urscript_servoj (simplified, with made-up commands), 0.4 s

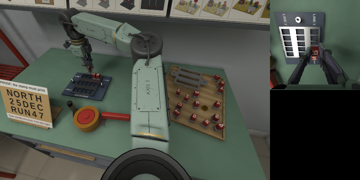R joints -3 104 -93 70 -75 92 -18, 711 385 897, 0 0 -100, 100 2 0, 21. Torso joints 614. Base. Head 12 49. Camera 231 16 1340, 64 14 -76, 21 -98 0
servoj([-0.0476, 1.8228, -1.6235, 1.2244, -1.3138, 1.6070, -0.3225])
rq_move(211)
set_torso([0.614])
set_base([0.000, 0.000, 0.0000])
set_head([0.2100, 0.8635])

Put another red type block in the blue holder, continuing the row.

servoj([-0.0404, 1.7878, -1.6474, 1.2521, -1.3378, 1.5670, -0.3077])
rq_move(222)
